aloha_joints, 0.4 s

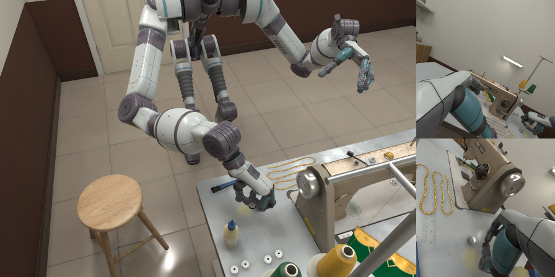R joints 92 25 -41 80 48 -71 -15, 954 -110 44, 20 -12 -97, 71 71 5, 6, tips 24 38 133, 27 73 136, 9 56 79. L joints 45 39 20 132 59 -67 65, 675 320 245, 45 -76 -46, -89 -43 -15, 119, tips 21 13 152, 30 -130 154, 6 -130 154. Torso joints 285. Camera 1367 -374 847, -66 20 -72, 29 96 0
[0.780, 0.673, 0.357, 2.302, 1.022, -1.176, 1.129, 1.00, 0.021, 0.013, 0.152, 0.030, -0.130, 0.154, 0.006, -0.130, 0.154, 1.612, 0.434, -0.723, 1.403, 0.838, -1.232, -0.260, 0.05, 0.024, 0.038, 0.133, 0.027, 0.073, 0.136, 0.009, 0.056, 0.079, 0.285]

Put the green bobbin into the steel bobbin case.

[0.780, 0.673, 0.356, 2.302, 1.022, -1.176, 1.129, 1.00, 0.021, 0.013, 0.152, 0.030, -0.130, 0.154, 0.006, -0.130, 0.154, 1.620, 0.436, -0.719, 1.424, 1.022, -1.262, -0.494, 0.00, 0.025, 0.043, 0.132, 0.027, 0.068, 0.133, 0.009, 0.056, 0.078, 0.285]
